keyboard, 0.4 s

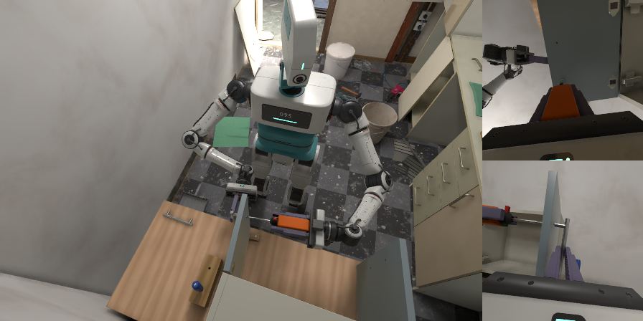R -78 929 355, -17 -26 -95, -98 1 17, 11. L 71 861 314, -98 0 20, -20 0 -98, 42. Base. Camera 1187, -5 83 56, 100 6 0

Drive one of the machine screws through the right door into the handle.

R> x11 L> a1 x10
